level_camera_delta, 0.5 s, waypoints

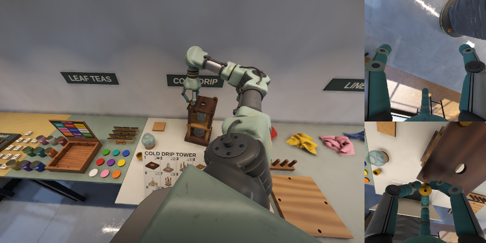R 53 407 607, 0 100 -1, 95 0 -30, 22, tips 0 -18 146, 16 10 146, -18 10 146. L -355 325 -495, 0 100 0, 55 0 84, 142, tips 0 82 147, 71 -41 147, -71 -41 147. Base. Head -57 43. Camera 776, 0 69 73, 100 0 0

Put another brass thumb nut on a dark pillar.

R496507504501501499485t500505498i493497497m508495496 L498500500500500500500 B500500500
